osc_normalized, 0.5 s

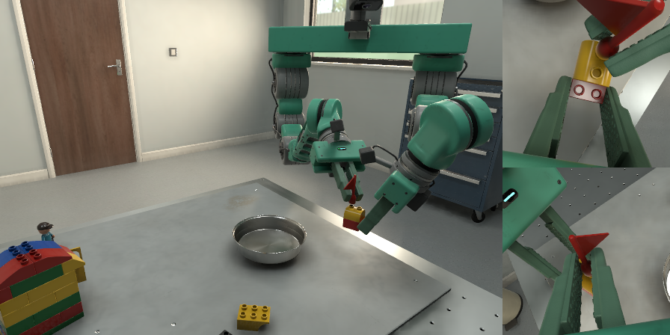R 632 67 122, 77 40 -50, 47 -88 0, 12. L 633 93 71, -11 -46 -88, -97 24 0, 31. Base. Camera 1256 100 399, -88 -34 -34, -36 93 0

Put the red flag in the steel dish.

[-0.001, 0.002, 0.022, 0.000, 0.000, 0.000, 1.00, 0.000, 0.000, 0.000, 0.000, 0.000, 0.000, 1.00, 0.000, 0.000, 0.000]
